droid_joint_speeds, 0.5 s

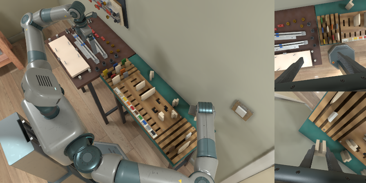R joints 85 54 -88 99 -98 69 13, 688 -301 84, 29 18 -94, -55 84 -1, 38. L joints 112 75 -84 125 -69 108 -127, 418 412 273, 0 0 -100, 0 -100 0, 128. Torso joints 725. Base. Camera 144 -550 1200, 28 46 -84, 80 -60 -6

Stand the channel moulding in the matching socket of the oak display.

[0.03, -0.13, 0.13, -0.04, 0.47, 0.23, -1.30, 0.78, 0.00, 0.00, 0.00, 0.00, 0.00, 0.00, 0.00, 0.00, 0.000, 0.000, 0.000, 0.000]
